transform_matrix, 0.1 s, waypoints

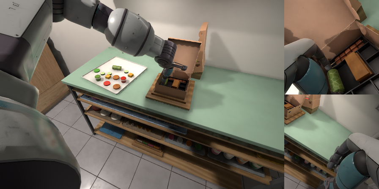R 522 -250 292, 1 0 -100, 93 38 1, 22, tips 21 36 153, 30 80 154, 6 79 154. L 766 393 64, -4 13 -99, -94 -34 0, 42, tips 22 -14 153, 21 -97 155, 9 -55 80. Base. Head 44 44. Camera 216 57 540, 52 50 -69, 69 -72 0
right matrix: -0.375 0.927 0.006 0.522 0.927 0.375 0.002 -0.250 -0.001 0.006 -1.000 0.292; gripper: 0.022; thumb: 0.021 0.036 0.153; index: 0.030 0.080 0.154; middle: 0.006 0.079 0.154
left matrix: 0.338 -0.940 -0.045 0.766 -0.931 -0.341 0.130 0.393 -0.138 -0.002 -0.990 0.064; gripper: 0.042; thumb: 0.022 -0.014 0.153; index: 0.021 -0.097 0.155; middle: 0.009 -0.055 0.080
base: 0.000 0.000 0.000
head: 0.767 0.767

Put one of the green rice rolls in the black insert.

right matrix: -0.375 0.927 0.006 0.523 0.927 0.375 0.002 -0.249 -0.001 0.006 -1.000 0.292; thumb: 0.021 0.037 0.153
left matrix: 0.328 -0.943 -0.050 0.766 -0.933 -0.332 0.137 0.393 -0.146 0.002 -0.989 0.064; gripper: 0.055; thumb: 0.022 -0.007 0.153; index: 0.021 -0.107 0.155; middle: 0.009 -0.055 0.088
base: -0.001 0.000 0.000
head: 0.761 0.754
